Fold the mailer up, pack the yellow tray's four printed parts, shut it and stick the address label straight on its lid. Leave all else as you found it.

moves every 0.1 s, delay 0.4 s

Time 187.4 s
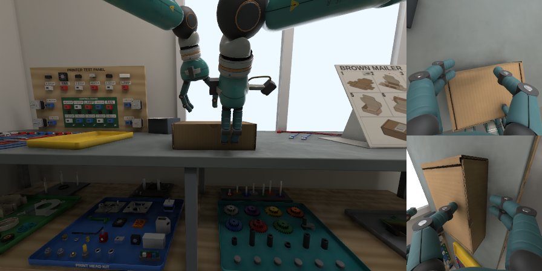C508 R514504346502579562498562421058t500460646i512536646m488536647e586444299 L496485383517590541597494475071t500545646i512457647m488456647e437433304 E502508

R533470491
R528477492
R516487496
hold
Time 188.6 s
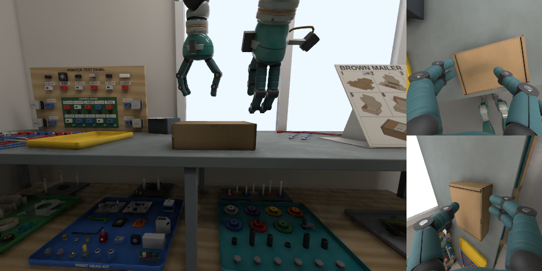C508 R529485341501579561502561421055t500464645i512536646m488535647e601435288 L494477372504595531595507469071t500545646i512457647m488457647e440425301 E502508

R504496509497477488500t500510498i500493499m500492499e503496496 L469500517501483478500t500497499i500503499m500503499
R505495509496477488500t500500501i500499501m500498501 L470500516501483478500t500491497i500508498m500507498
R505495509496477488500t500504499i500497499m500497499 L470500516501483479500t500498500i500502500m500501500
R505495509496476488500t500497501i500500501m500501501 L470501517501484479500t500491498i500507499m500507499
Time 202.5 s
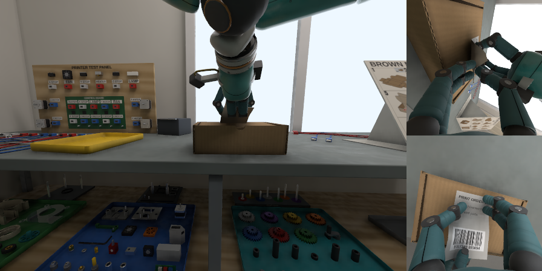C508 R520496364500595531596491528029t500478645i512523647m488523647e580441300 L519490345520545587502411546000t500509646i512495647m488493647e444427301 E502508

Lt500504500i500489499
Li500490499
hold
Rt500495501
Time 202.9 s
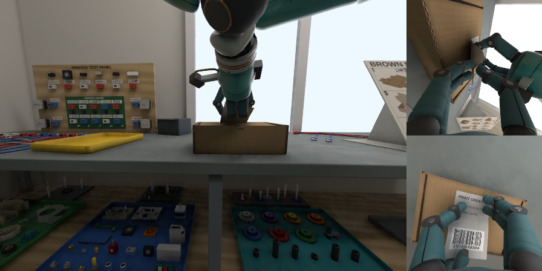C508 R520496364500595531596491527029t500477645i512523647m488523647e580441300 L519490344520545587502411546004t500512646i512492647m488490647e444427302 E502508

Li500499500
Li500501500
Li500502500
Li500503500
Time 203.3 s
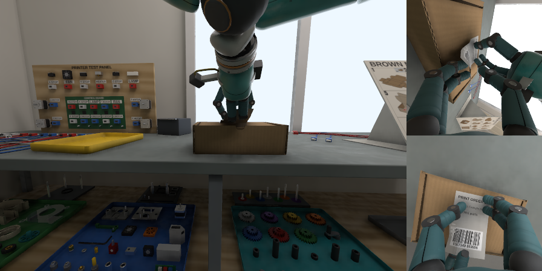C508 R520496364500595531596491528030t500477646i512523647m488523647e580441300 L519490344520545587502411545016t500516646i512481646m488485647e443427301 E502508

Li500503500
Li500503500
L500501501
Li500502500
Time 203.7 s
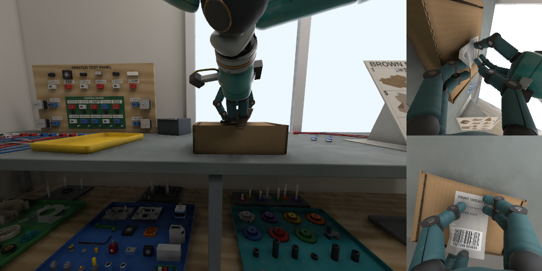C508 R520496364500595531596491527030t500476645i512523647m488523647e580441300 L519490344520545587502411546016t500516646i512481646m488485647e443427301 E502508

hold
hold
Li500501501
hold
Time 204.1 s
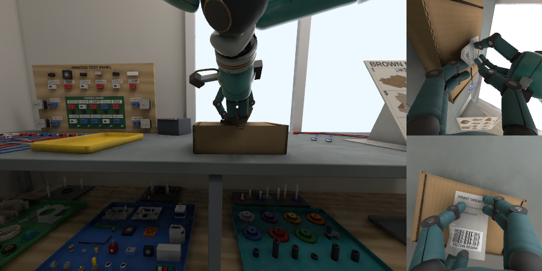C508 R520496364500595531596491527030t500476645i512523647m488523647e580441300 L519490345520545587502411545014t500516646i512484646m488485647e444427302 E502508

L499500497
L499499493
L499498490
L500499486i500501499
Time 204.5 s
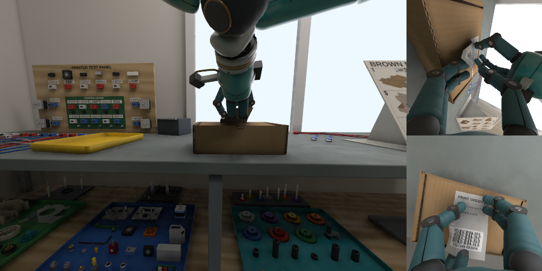C508 R520496364500595531596491527030t500476645i512523647m488523647e580441300 L519490345520545587502411546014t500516646i512485646m488485647e444427302 E502508

L500500484i500502498
L499501482
L497502482i500501498
Rt500498501 L492501485500501501500e498494497
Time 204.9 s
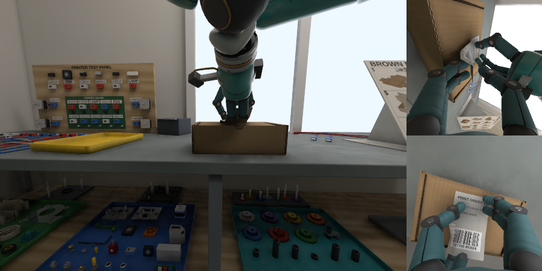C508 R520496364500595531596491528031t500475645i512523647m488523647e580441300 L519490342520545587502411545015t500516646i512484648m488485647e444427301 E502508

Rt500499501 L487501495498505502500i500499500e482492496
L481500503495510504500
Rt500500501 L474499508493515507500
L469497510491519509500
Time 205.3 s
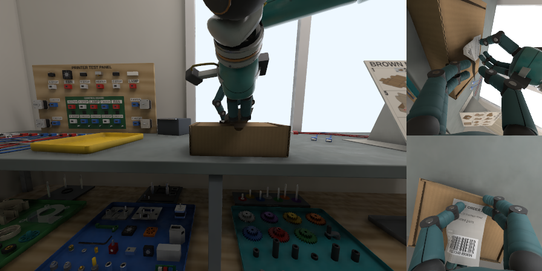C508 R520496364500595531596491528032t500474646i512523647m488523647e580441300 L518491335521545587502411545014t500516646i512486646m488485647e445426301 E502508

Rt500500501 L460495514491519508500e423503478
L452492517493517505500e422509471
Rt500501501 L449491519494514504500e431512467
Rt500501500 L452490518495512503500e445513467
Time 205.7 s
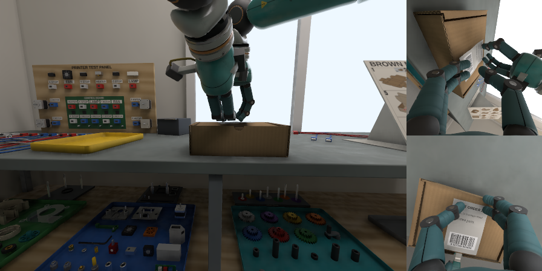C508 R520496364500595531596491528032t500474646i512523647m488523647e580441300 L511490335529551581514414549014t500516646i512485646m488485647e430422298 E502508

L459491516496510503500e460513473
L467492514497508502500e472512480
L481496509
Rt500501500 L493499504500502501500
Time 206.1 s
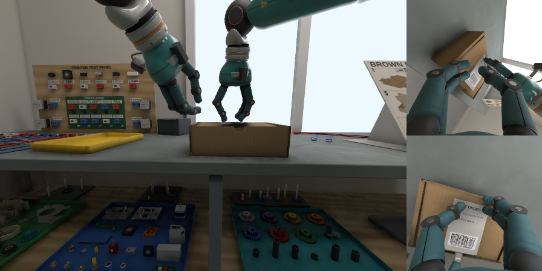C508 R520496364499595531596491528031t500475646i512523647m488523647e580441300 L491488341542563565534422553014t500516646i512485646m488485647e399425286 E502508

hold
hold
R502495499 L501501500
R501487496
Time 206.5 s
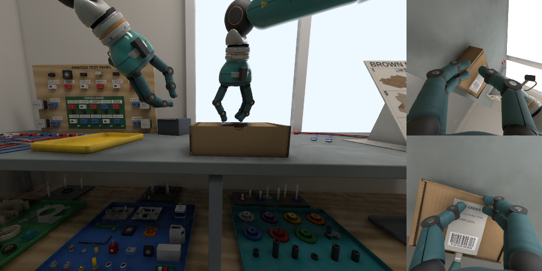C508 R520496364500595531596491528031t500475646i512523647m488523647e580441300 L477485346547567558542425552014t500516646i512485646m488485647e386430277 E502508

R498487486500501499500
R497494475500502499500
R498502472500503500500
R498507476e508494495
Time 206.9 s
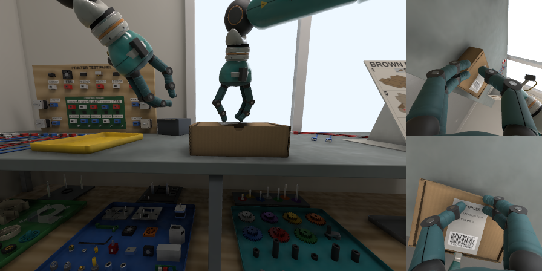C508 R520496363500595531596491528030t500476646i512523647m488523647e580441300 L477485346547567557543426551014t500516646i512485646m488485647e386430277 E502508

R499512487e504499498
R499514496
R500511499
R500504500
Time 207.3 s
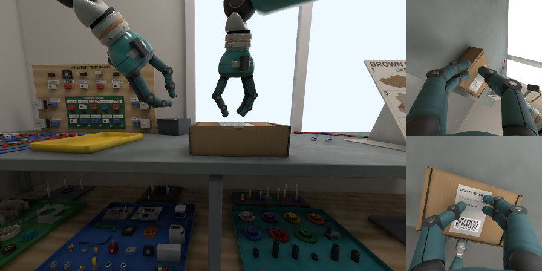C508 R519493355502595531596490525030t500476646i512523647m488523647e583438298 L477485346547567557543426551014t500516646i512485646m488485647e386430277 E502508

R501496499
R501488496t500498500
R499486487
R498493478
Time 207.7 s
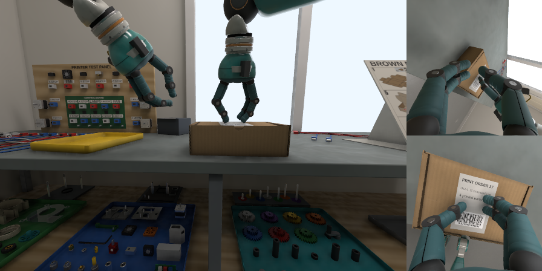C508 R519496351501595531596491525029t500477645i512523647m488523647e584438298 L477484346547567557543426551014t500516646i512485646m488485647e386430277 E502508

R498502477
R499508482
R500512490
R500513497
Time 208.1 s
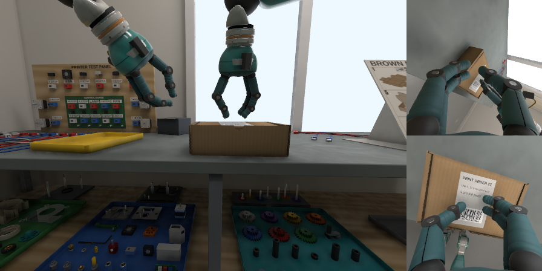C508 R519493348502595531596490525030t500476645i512523647m488523647e585436297 L477484346547567557543426551014t500516646i512485646m488485647e386430277 E502508

R500509500
R500504500
hold
Rt500499501
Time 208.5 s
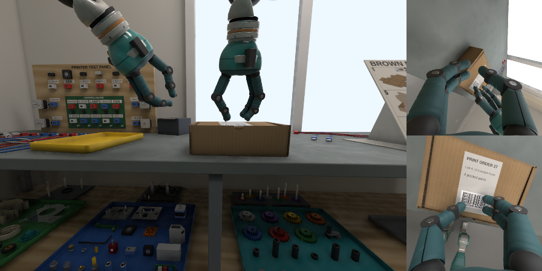C508 R519495341502595531596490525031t500475645i512523647m488523647e587436296 L477484346547567557543426551014t500516646i512485646m488485647e386430277 E502508

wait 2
R501492500t500489501i500508500m500509500 L492492497500501500500t500508500i500492500m500492500
R502480501t500478501i500517500m500517500 L484484494500502500500t500516500i500483500m500483500
R507467502t500478500i500519500m500519500e503484492 L479480492500502500500t500524500i500476500m500476500e480508480
R514460503t500487499 L480481492499502500500t500522500i500478500m500478500
R520460505t500496499 L488488495
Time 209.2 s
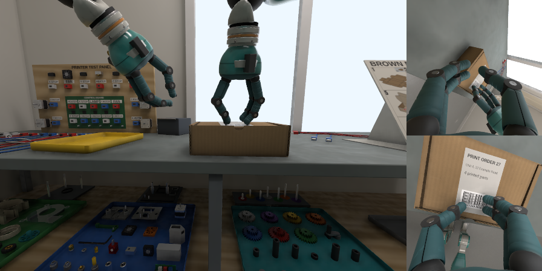C508 R518497341501595531596491525029t500477645i512523647m488523647e588437296 L477484346547567557543426551014t500516646i512485646m488485647e386430277 E502508

R523463506 L497495499500501500500
R521467506500501500500t500501500 L500500500
R517473505
R509485502 Lm500499500
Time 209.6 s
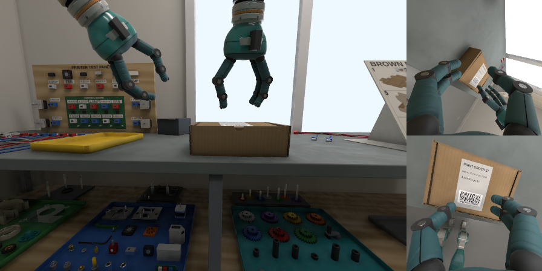C508 R522484341501595531596490525068t500455646i512540647m488540647e589432293 L469477343549567556544426550056t500537646i512465647m488465647e379432269 E502508

R503496501
hold
R500500500
hold
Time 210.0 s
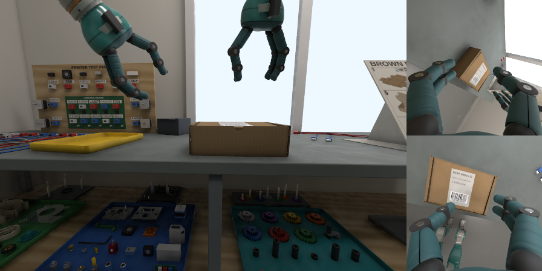C508 R530470343501595531597491524070t500456645i512543647m488542647e593428289 L468476342549567555545426550069t500544646i512458646m488458647e378433268 E502508

R500500500
hold
hold
hold
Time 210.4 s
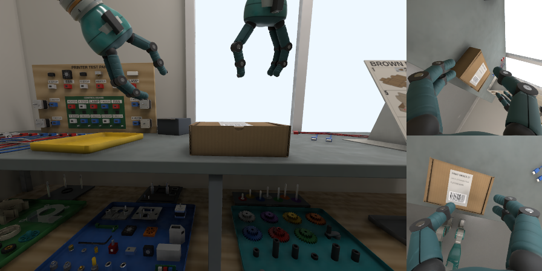C508 R531469344502595531597491524070t500456645i512543647m488542647e594427288 L468476342549567555545426550070t500544646i512458646m488457647e378433268 E502508

hold
hold
hold
hold
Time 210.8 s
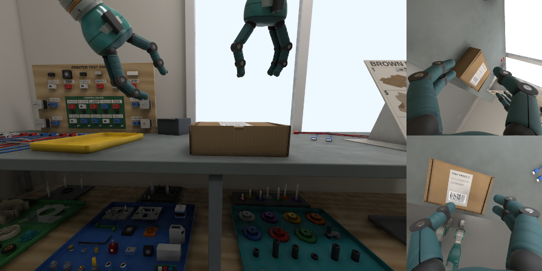C508 R531469344502595531597490524070t500456645i512543647m488542647e594427289 L468476342549567555545426550070t500544646i512458646m488457647e378432268 E502508

done
